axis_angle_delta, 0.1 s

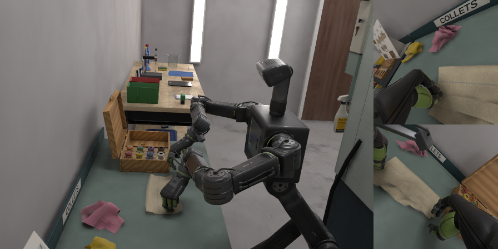R 404 -93 74, -7 -2 -100, 99 11 -7, 24, tips 15 27 124, 24 66 125, 6 66 125, -10 40 66, -22 39 59. L 445 156 18, -3 -3 -100, -74 -67 4, 0, tips 14 -41 124, 22 -46 124, 7 -48 126, -10 -40 63, -21 -39 57. Base. Camera 484 1286 792, -7 -93 -35, -100 5 7

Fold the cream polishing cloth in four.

right gripper: 2.4; thumb: 0.0 -0.1 0.0; middle: 0.0 0.0 0.0; ring: 0.0 0.0 -0.1; little: 0.0 0.0 0.0
left position: -0.1 0.1 0.2; rotation: -0.14 -0.37 -0.92 1.6; thumb: 0.5 -3.2 -1.7; index: -0.4 1.4 -0.7; middle: -0.3 1.7 -1.0; ring: 0.0 0.0 -0.3; little: 0.1 -0.1 -0.2
base: 0.0 0.0 0.0
